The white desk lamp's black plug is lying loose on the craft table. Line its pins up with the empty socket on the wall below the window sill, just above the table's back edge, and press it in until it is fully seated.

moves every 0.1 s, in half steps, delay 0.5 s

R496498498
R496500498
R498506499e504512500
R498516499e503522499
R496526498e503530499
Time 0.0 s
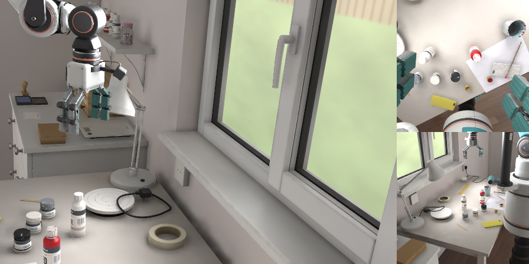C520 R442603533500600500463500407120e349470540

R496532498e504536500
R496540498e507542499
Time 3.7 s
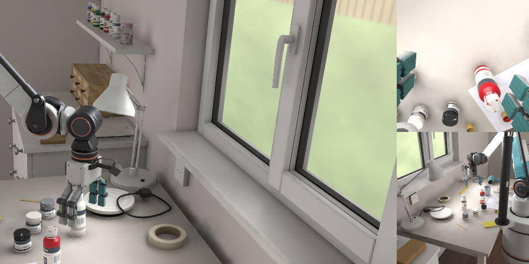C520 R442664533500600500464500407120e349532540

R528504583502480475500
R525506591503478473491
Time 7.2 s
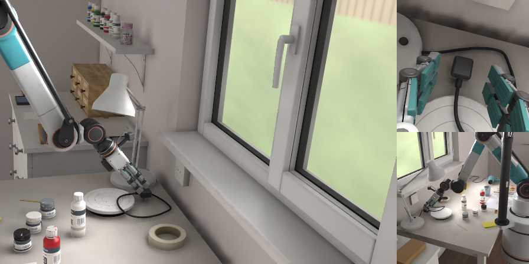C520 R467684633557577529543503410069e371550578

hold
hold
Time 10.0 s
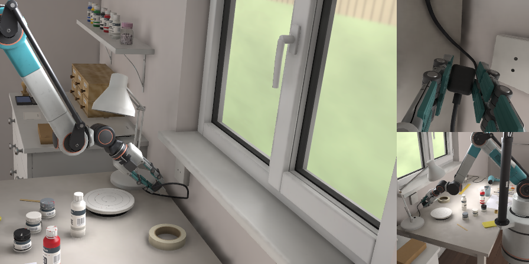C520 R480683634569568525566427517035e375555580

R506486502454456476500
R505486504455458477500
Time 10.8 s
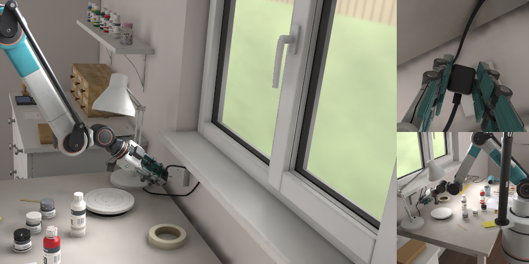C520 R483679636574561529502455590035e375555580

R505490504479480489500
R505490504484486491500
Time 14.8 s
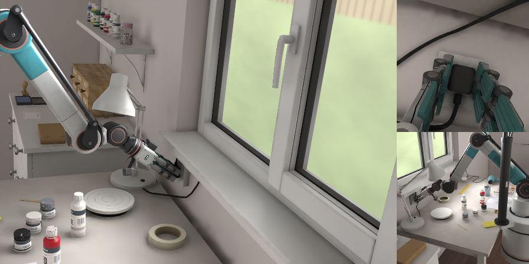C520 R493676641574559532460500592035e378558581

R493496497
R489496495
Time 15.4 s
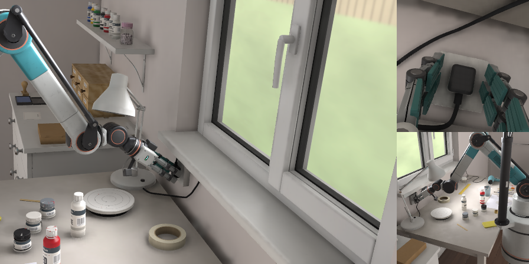C520 R493676641574558534459499591060e378558580

R435496473
R437498474
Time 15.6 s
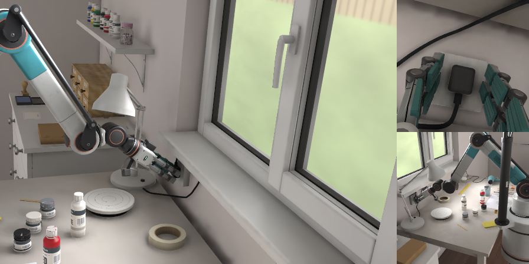C520 R492676640574558534459499591060e378558580

R448498478
R463498485
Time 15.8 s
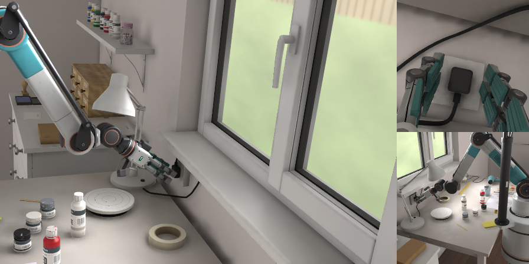C520 R488676638574558534459499591060e377556580

R480496492
R493496497
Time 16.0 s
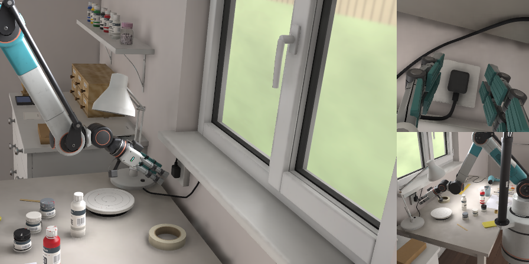C520 R481676635574558534459499591060e374554579

hold
hold
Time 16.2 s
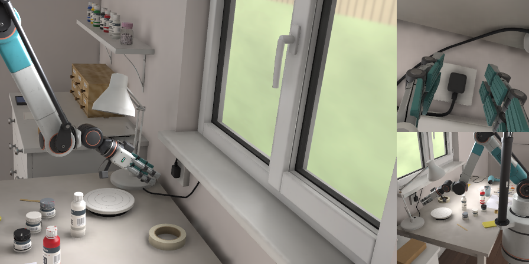C520 R474676632574558534459499591060e372551578

hold
hold
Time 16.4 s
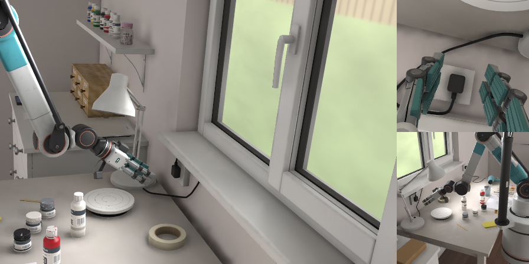C520 R471676631574558534459499591060e371550577

hold
hold
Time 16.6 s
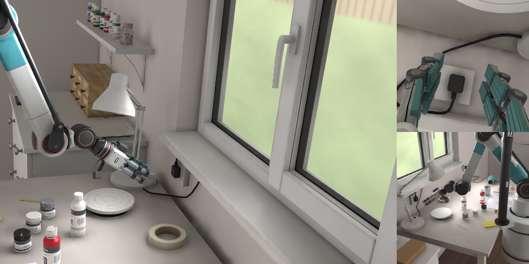C520 R471676631574558534459499591060e370550577

hold
hold
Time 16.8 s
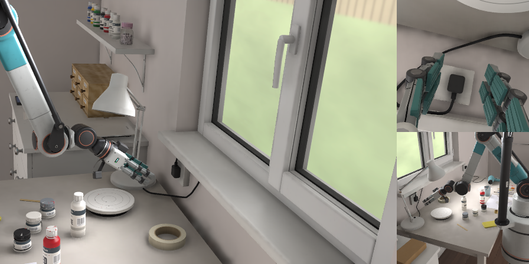C520 R471676631574558534459499591060e370550577

hold
hold
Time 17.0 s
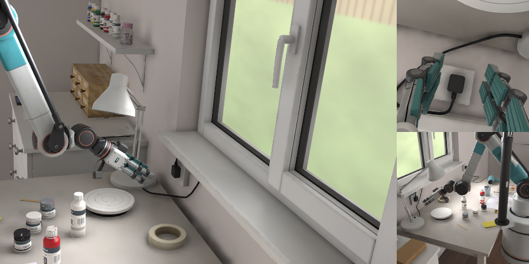C520 R471676631574558534459499591060e370550577

hold
hold
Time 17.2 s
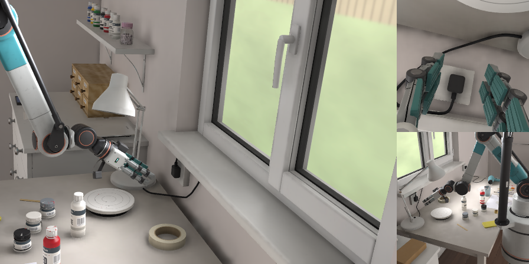C520 R471676631574558534459499591060e370550577

hold
hold
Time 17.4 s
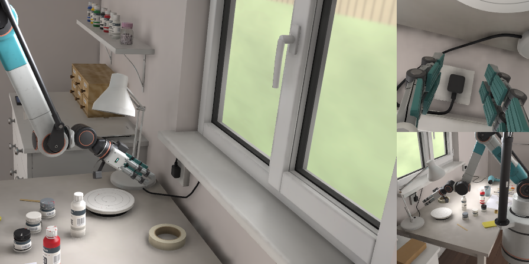C520 R471676631574558534459499591060e370550577

done
